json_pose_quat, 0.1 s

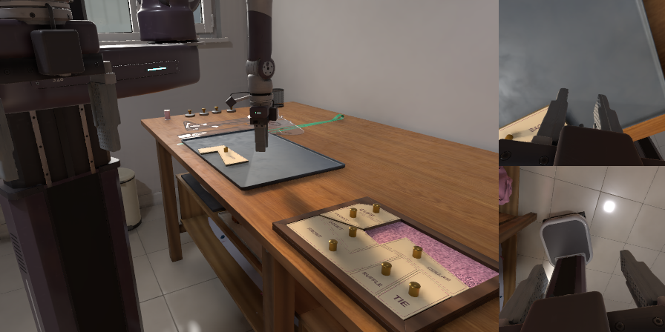R 303 -173 277, 0 0 -100, 0 -100 0, 94. L 58 491 76, 0 0 -100, 45 -89 0, 35. Base. Camera 671 -324 380, -59 73 -34, 78 62 -3
{"right": {"position": [0.303, -0.173, 0.277], "rotation": [0.000, -1.000, 0.000, 0.001], "gripper": 0.094}, "left": {"position": [0.058, 0.491, 0.076], "rotation": [0.001, -0.973, -0.230, -0.001], "gripper": 0.035}, "base": [0.000, 0.000, 0.000]}

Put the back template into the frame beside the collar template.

{"right": {"rotation": [-0.001, -1.000, 0.000, 0.000]}, "left": {"position": [0.002, 0.509, 0.077], "rotation": [0.004, -0.955, -0.297, 0.002]}}
